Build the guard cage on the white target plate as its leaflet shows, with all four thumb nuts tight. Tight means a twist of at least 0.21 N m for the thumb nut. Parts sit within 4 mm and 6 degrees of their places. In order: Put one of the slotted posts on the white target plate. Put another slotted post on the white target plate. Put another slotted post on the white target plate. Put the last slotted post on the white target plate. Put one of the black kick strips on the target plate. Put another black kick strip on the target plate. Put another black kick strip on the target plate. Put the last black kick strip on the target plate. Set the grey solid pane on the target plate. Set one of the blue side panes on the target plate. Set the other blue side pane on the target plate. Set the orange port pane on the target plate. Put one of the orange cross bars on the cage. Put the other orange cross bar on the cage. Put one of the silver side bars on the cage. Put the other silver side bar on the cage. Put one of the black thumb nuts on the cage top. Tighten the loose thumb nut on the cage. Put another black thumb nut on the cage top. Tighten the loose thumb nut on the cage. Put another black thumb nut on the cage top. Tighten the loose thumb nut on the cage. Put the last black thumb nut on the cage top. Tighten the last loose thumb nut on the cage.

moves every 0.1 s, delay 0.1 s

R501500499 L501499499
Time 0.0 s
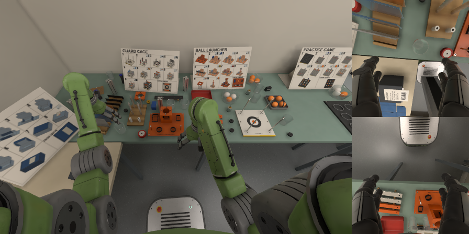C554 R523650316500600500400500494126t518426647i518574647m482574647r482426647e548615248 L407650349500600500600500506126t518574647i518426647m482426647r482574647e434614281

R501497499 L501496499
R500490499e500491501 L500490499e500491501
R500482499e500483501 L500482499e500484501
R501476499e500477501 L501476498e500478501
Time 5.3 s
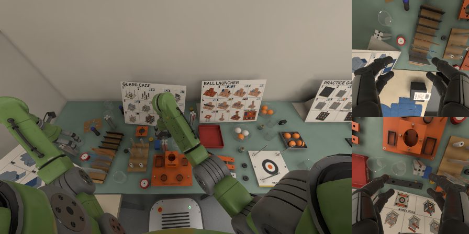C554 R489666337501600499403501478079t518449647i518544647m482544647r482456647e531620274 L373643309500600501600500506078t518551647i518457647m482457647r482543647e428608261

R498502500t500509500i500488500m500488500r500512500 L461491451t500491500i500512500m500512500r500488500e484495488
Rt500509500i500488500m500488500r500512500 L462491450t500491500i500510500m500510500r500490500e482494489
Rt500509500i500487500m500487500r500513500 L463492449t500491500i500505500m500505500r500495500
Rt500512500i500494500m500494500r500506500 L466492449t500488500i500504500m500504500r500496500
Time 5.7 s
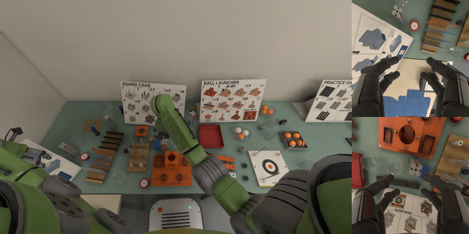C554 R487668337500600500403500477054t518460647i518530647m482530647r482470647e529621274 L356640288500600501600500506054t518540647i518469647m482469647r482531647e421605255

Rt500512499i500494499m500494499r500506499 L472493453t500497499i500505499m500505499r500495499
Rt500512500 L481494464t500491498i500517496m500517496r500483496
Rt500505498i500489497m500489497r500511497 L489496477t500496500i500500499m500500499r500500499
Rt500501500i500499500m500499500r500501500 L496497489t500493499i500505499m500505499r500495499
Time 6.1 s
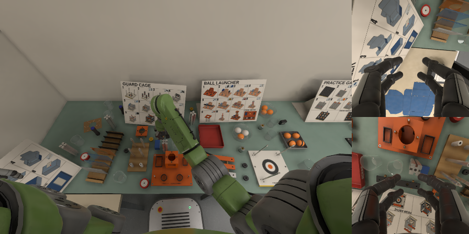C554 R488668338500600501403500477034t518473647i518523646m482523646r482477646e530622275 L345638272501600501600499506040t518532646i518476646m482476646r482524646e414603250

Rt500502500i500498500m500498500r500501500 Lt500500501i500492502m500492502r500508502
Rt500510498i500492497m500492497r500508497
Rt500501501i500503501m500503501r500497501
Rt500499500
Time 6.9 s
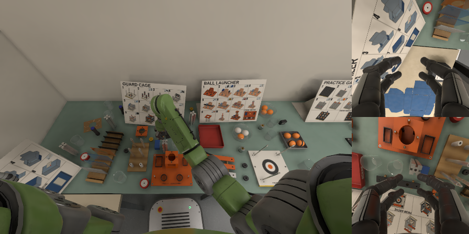C554 R487668337500600500403500477028t518478646i518522647m482522647r482478647e530622275 L344638269500600500600500506040t518528647i518473647m482473647r482527647e413603249

hold
hold
R500495496500493500500
R498492493500484500500
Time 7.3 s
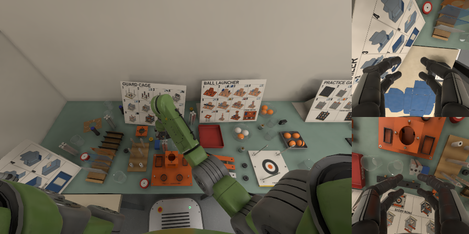C554 R488667337500600500403500475028t518478646i518522647m482522647r482477647e530622274 L344637269500600500600500506040t518528647i518473647m482473647r482527647e413603249

R497496488500473500500 L501499499
R496503485499466500500
R497516487499472499500
R499529492500483500500
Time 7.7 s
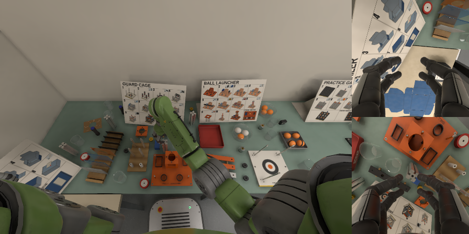C554 R486667332500600500421500439029t518478646i518522647m482522647r482477647e530620272 L344637269500600500600500506040t518528647i518473647m482473647r482527647e413603249

R500539496500492500500
R501542499
R501532500
R501520499
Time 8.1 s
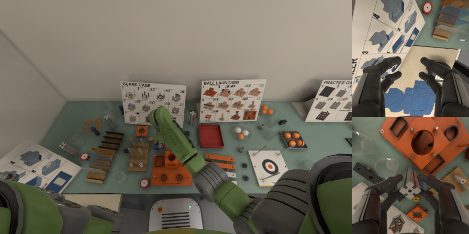C554 R485682331501600499429500430029t518478646i518522647m482522647r482477647e531626270 L344637269500600500600500506040t518528647i518473647m482473647r482527647e413603249

R501509498
R502502498501500501500
hold
hold
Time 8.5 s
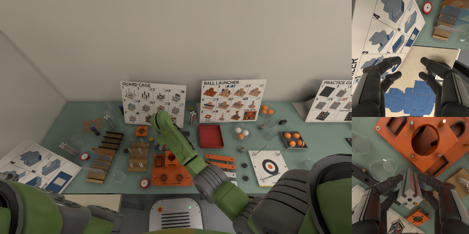C554 R485688331500600500428500430029t518478646i518522647m482522647r482477647e531629269 L344637269500600500600500506040t518528647i518473647m482473647r482527647e413603249

hold
hold
R500500500
hold
R501499500
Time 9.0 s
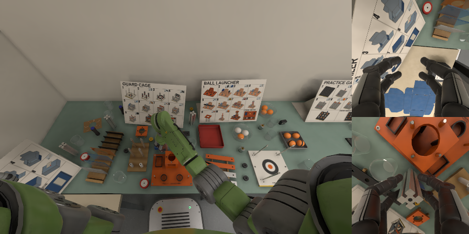C554 R485688331500600500428500430029t518478646i518522647m482522647r482477647e531629269 L344637269500600500600500506040t518528647i518473647m482473647r482527647e413603249

hold
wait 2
R501500499t500504500i500495500m500495500r500505500
R501501499
Rt500504500i500494500m500494500r500505500
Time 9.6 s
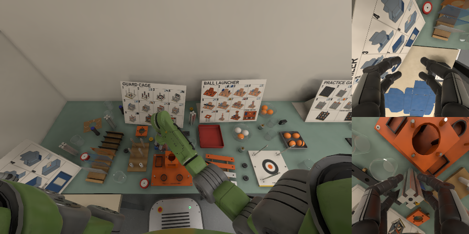C554 R485688331500600500428500430025t518480646i518521647m482521647r482479647e531629269 L344637269500600500600500506040t518528647i518473647m482473647r482527647e413603249

Rt500504500i500494500m500494500r500505500
Rt500504500i500494500m500494500r500505500
Rt500504500i500494500m500494500r500505500
Rt500504500i500494500m500494500r500505500
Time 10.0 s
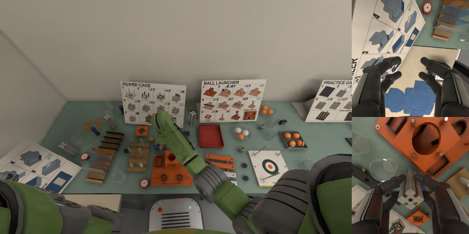C554 R485688331500600500428500430013t518485646i518514647m482514647r482485647e531629269 L344637269500600500600500506040t518528647i518473647m482473647r482527647e413603249

Rt500504501i500494500m500494500r500505500
Rt500501500i500497499m500497499r500502499
R501498499t500509495i500485492m500485492r500515493
R501491499t500518490i500473484m500473484r500527485
R501480499t500523487i500467479m500467479r500534479
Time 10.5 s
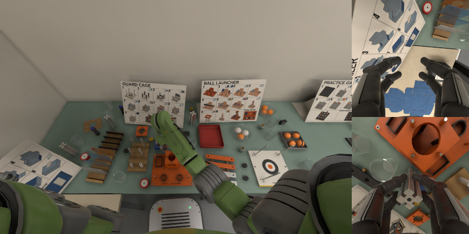C554 R485688331500600500428500430007t519487647i518510647m482510647r482488647e531629269 L344637269500600500600500506040t518528647i518473647m482473647r482527647e413603249

R501464499
R501451500m500469481
R501454499
R501464499
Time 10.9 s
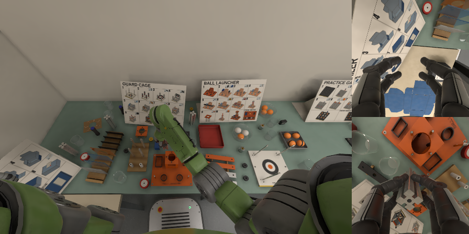C554 R485677331500600500428500430003t520490645i518508646m482508645r482489646e531624270 L344637269500600500600500506040t518528647i518473647m482473647r482527647e413603249

R504476501499502499500
R511484504500504499500e502487503 Le499501500
R524482509500508500500
R538476514500513500500
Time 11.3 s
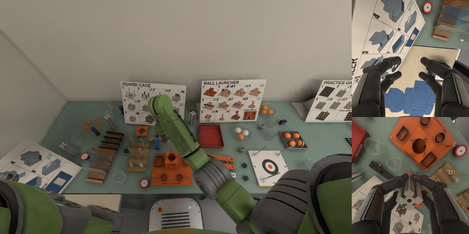C554 R487663332500600500426500432002t520490645i518508646m482508645r482489646e531618271 L344638269500600500600500506040t518528647i518473647m482473647r482527647e413603249

R551476519500517500500
R560480522500518500500
R565487522499517500500
R567491520500516499500
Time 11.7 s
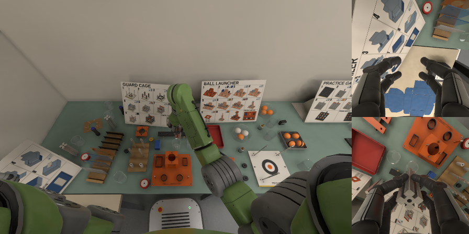C554 R507654340499600500413499451002t520490645i518508646m482508645r482489646e538614272 L344638269500600500600500506040t518528647i518473647m482473647r482527647e413604249

R567493516500515499500
R568493511500514499500
R569493506500513499500
R570494501500512499500
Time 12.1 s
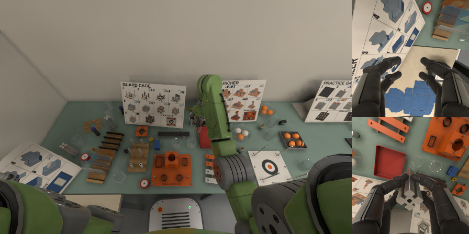C554 R536651347499600500404499472002t520490645i518508646m482508645r482489646e546612274 L344638269500600500600500506040t518528647i518473647m482473647r482527647e413604249

R570494496500512499500
R570494492500512499500
R569494487500512499500
R568495483500511499500
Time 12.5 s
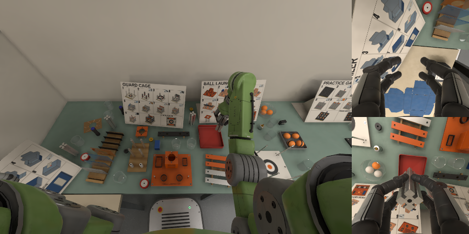C554 R565648346499600500401499490002t520490645i518508646m482508645r482489646e554610274 L344638269500600500600500506040t518528647i518473647m482473647r482527647e413604249

R566495478500511499500t498519489i501469480m501470481r501532480
R565494474500512499500i501469480m501470481r501532480e519500494
R562494468500512499500i501469480m501470481r501532480
R560494465500512499500i501469481m501470482r501532481
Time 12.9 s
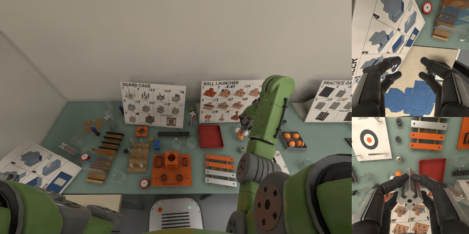C554 R590646339499600500400499505002t520491645i518508645m482508645r482489646e563608272 L344638269500600500600500506040t518528647i518473647m482473647r482527647e413604249

R559495461499513499500i501469481m501470482r501532481
R557496458499514499500i502469481m502470482r502532481
R554497456500515499500i502469481m502470482r502532480
R553499454500516499500t497519490i502469481m502470481r502532480
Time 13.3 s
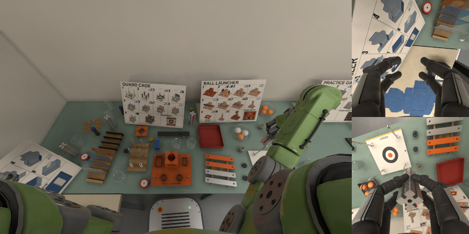C554 R619644322499600500404499527002t520491644i518508646m482508645r482489646e570606268 L344638269500600500600500506040t518528647i518473647m482473647r482527647e413603249

R553499454499518499500i502469481m502470481r502532480
R553499454499519499500i502469481m502470481r502532480
R552499456500520499500i502469481m502470482r502532480e528496492
R550499459500520499500i502469481m502470482r502533480e529494492
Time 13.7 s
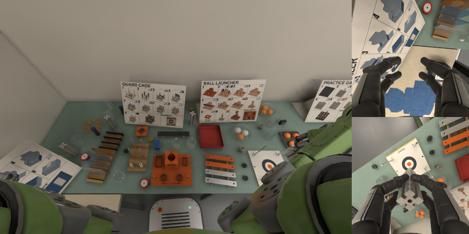C554 R638643305499600500412499548002t519491645i518508646m482508645r482489646e580606264 L344638269500600500600500506040t518528647i518473647m482473647r482527647e413603249

R539499469499516499500i502469481m502470482r502533480e523492494
R526500479499511499500i502469481m502470481r502533480e516495496
R512502490i502469481m502470481r502533480e507501498
R503505497500502499500i502469481m502470481r502533480e501505499
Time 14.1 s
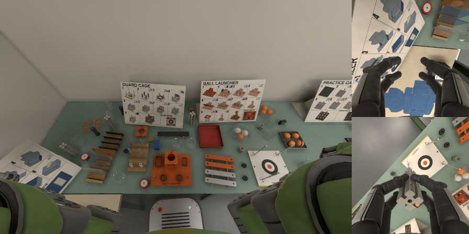C554 R658644289499600500428499570002t519491645i518508646m482508646r482489646e590603261 L343638269500600500600500506040t518528647i518473647m482473647r482527647e412604249

R500503499i502469481m502470481r502533480e499504500
Ri502469481m502470481r502533480e499502500
Ri502469481m502470481r502533480
Ri502469481m502470481r502533480
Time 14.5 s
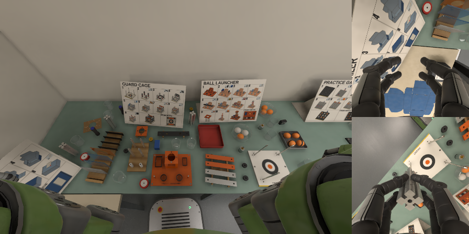C554 R659645288500600500430500571002t519491645i518508646m482508646r482489646e591604261 L344637269500600500600500506040t518528647i518473647m482473647r482527647e412603249

Ri502469481m502470481r502533480
Ri502469481m502470482r502533480
R499499499i502469481m502470482r502533480
Ri502469481m502470482r502533480
R499499499i502469481m503470481r502533480
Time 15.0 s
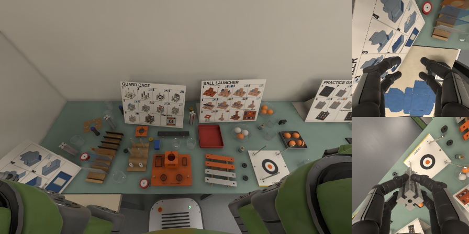C554 R659645288500600500429500571002t519491645i518508646m482508646r482489646e590604261 L344637269500600500600500506040t518528647i518473647m482473647r482527647e412603249

Ri503469481m503470481r502533480
Ri503469481m503470482r503533480
Ri503469481m503470481r503533479
R497500498501499500500i503469481m503470481r503533479
R493500497501498500500i503469481m503470481r503533479
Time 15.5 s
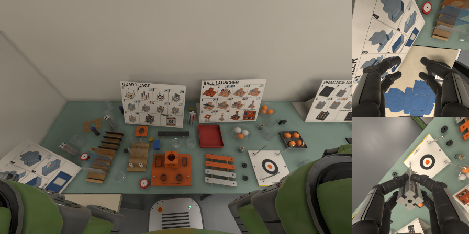C554 R659645288500600500429500571002t519491645i518508646m482508646r482489646e590604261 L344637269500600500600500506040t518528647i518473647m482473647r482527647e412603249

R493500497i503469481m503470481r503533479
R496499498i503469481m503470481r503533479
Ri503469481m503470481r503533479
Ri503469481m503470481r503533479
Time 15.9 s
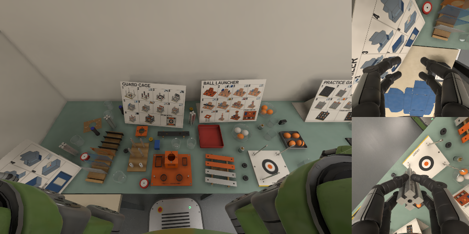C554 R657645288500600501428500570002t519491645i518508646m482508646r482489646e588605260 L344637269500600500600500506040t518528647i518473647m482473647r482527647e412603249

Ri503469481m503470481r503533479
Ri503469481m503470481r503533479
Ri503469481m503470481r503533479
R499501499i503469481m503470481r503533479
R499502499i503469481m503470481r503533479
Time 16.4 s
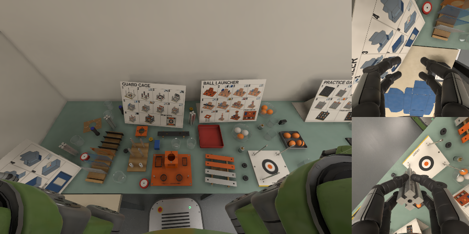C554 R656645288500600500428500570002t519491645i518508646m482508646r482489646e588605260 L344637269500600500600500506040t518528647i518473647m482473647r482527647e412603249

R500504499500499500500i503469481m503470481r503533479
R500505499i503469481m503470481r503533479
R500505499i503469481m503470481r503533479
R500504499i503469481m503470481r503533479
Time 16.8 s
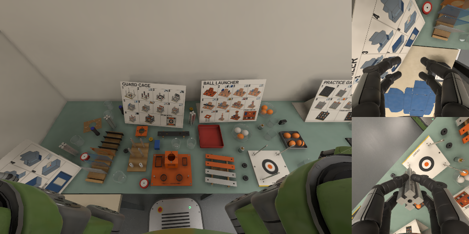C554 R656647288500600500428500569002t519491645i518508646m482508646r482489646e588606260 L344637269500600500600500506040t518528647i518473647m482473647r482527647e412603249

R500506499i503469481m503470481r503533479
R500505499i503469481m503470481r503533479
R500504498i503469481m503470481r503533479
R501503498i503469481m503470481r503533479
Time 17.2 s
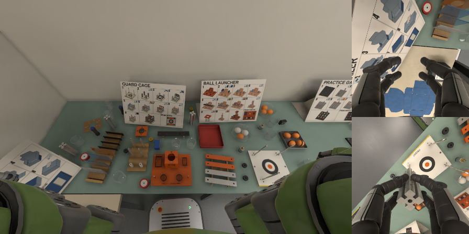C554 R656650288500600500428500569002t519491645i518508646m482508646r482489646e588607260 L344637269500600500600500506040t518528647i518473647m482473647r482527647e412603249

R499502500i504469481m504470481r503533479
R498501501i504469481m504470481r503533479
R499502500i504469481m504470481r504533479
R500503498i504469481m504470481r504533479
